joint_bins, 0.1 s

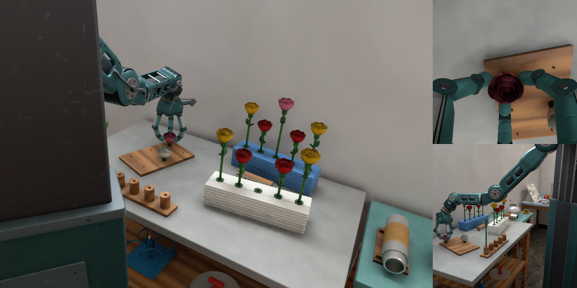R joints 45 37 50 20 -51 149, 496 -373 51, 0 1 -100, -93 36 0, 41, tips 0 -28 152, 26 15 152, -24 14 153. Torso joints 706. Base. Camera -537 -71 583, 80 -38 -46, -39 -92 8

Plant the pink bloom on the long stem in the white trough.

128 129 126 129 130 127 44 128 132 126 124 126 127 132 126 126 132 128 128 128
